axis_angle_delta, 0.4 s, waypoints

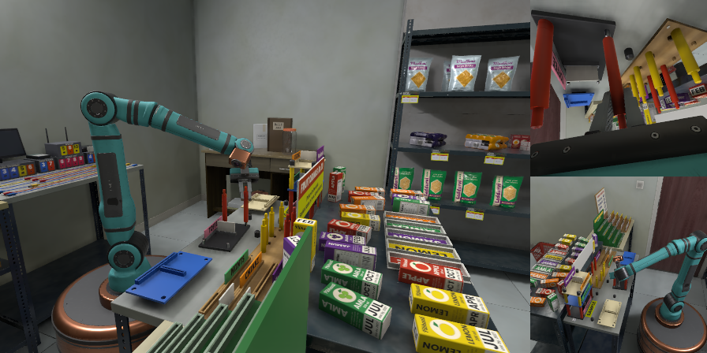R 414 372 123, 65 -31 -69, 43 90 0, 17. Base. Camera 1304 -169 458, -79 56 -24, 57 82 1

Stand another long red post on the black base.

position: 0.2 -0.1 -3.0; rotation: 0.61 0.79 -0.01 1.3; gripper: 0.0
base: 0.0 0.0 0.0
